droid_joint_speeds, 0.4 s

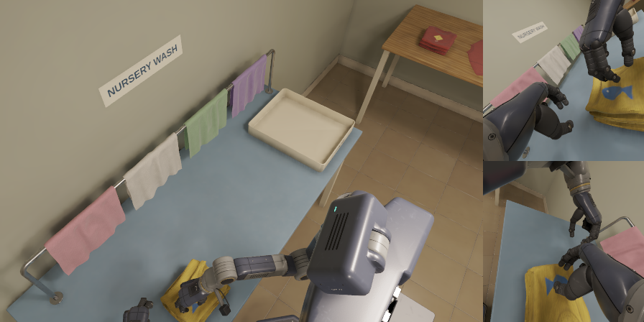R joints -40 20 -9 90 4 -71 -5, 389 155 976, 4 0 -100, 59 81 2, 32, tips 15 23 124, 23 70 125, 6 70 125, -10 40 66, -21 39 59. L joints -2 26 53 79 41 -103 -92, 492 266 977, 25 -32 -91, -56 72 -41, 32, tips 15 -23 124, 24 -70 125, 6 -70 125, -10 -40 66, -21 -39 59. Torso joints 732. Base. Camera 83 353 2218, 34 -51 -79, -81 -58 3

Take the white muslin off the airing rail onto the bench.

[0.07, -0.47, 0.07, 0.51, -0.40, 0.31, 0.38, 0.67, 0.000, 0.000, 0.000, 0.000, 0.000, 0.000, 0.000, 0.000, 0.000, 0.000, 0.000, 0.000, 0.000, 0.000, 0.000, -0.17, -0.18, 0.18, 0.36, 0.13, 0.25, 0.35, 0.67, 0.000, 0.000, 0.000, 0.000, 0.000, 0.000, 0.000, 0.000, 0.000, 0.000, 0.000, 0.000, 0.000, 0.000, 0.000, 0.000, 0.000, 0.000, 0.000]
